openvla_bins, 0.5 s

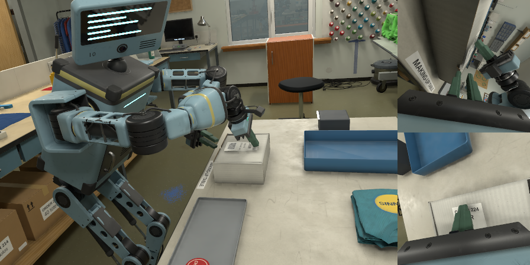R 194 35 1144, 52 69 50, -21 67 -71, 0. L 54 36 1184, 68 40 -62, 14 -89 -43, 14. Base. Camera 1412, -12 -92 -36

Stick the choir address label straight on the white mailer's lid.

107 129 134 128 128 128 0 132 152 137 128 128 128 33 128 128 128
